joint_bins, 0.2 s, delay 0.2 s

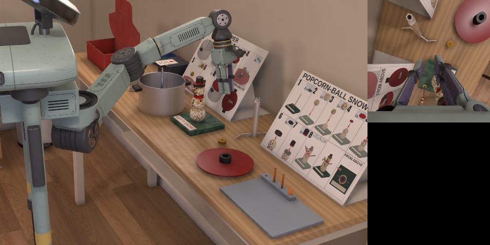R joints -56 104 74 55 75 104 56, 808 249 169, 11 -21 -97, -87 -49 1, 27. Torso joints 618. Base. Camera 25 -1491 914, 30 85 -42, 95 -32 4

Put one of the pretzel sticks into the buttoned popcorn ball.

116 117 123 174 132 99 76 57 128 128 128 128
